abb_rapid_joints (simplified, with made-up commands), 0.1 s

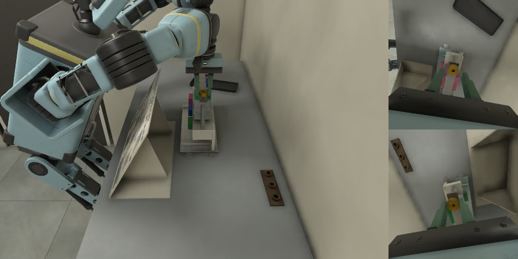R joints 152 28 -109 97 -60 86 -27, 489 -122 257, 0 -1 -100, -100 0 0, 28. L joints 149 38 -102 99 116 -94 149, 487 182 275, 0 0 -100, 100 0 0, 41. Torso joints 394. Base. Camera 459 -901 690, 0 80 -60, 100 0 0
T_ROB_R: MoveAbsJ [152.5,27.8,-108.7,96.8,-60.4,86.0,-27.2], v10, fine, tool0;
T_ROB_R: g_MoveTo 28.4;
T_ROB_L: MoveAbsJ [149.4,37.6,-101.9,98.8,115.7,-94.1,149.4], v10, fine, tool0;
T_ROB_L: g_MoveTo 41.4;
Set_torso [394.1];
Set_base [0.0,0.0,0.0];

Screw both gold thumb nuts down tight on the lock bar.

T_ROB_R: MoveAbsJ [152.0,28.0,-108.9,97.5,-60.9,85.4,-26.9], v30, fine, tool0;
T_ROB_R: g_MoveTo 19.3;
Set_base [0.0,-0.1,0.0];
